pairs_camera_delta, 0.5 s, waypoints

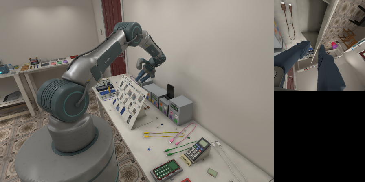R 5 -85 1192, -58 58 57, -79 -22 -58, 30. Base. Camera 776, -5 -88 -47

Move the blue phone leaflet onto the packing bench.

position x=-30 y=+29 z=+27 | base forward=+0 left=+0 turn_left=+0.0
